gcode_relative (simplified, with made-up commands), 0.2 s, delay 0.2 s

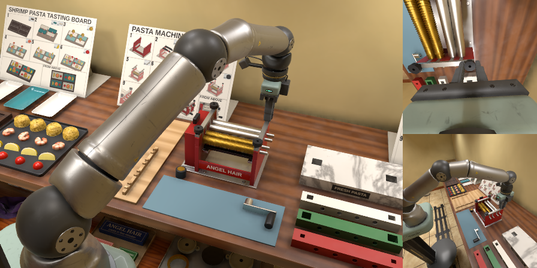R 681 -230 162, 0 0 -100, 100 2 0, 25. Base. Camera -286 -372 777, 76 28 -59, 35 -94 2

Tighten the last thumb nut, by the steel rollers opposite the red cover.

G91 G1 X-0.6 Y-0.9 Z-0.1 A0.0 B0.0 C-26.2 S0.2
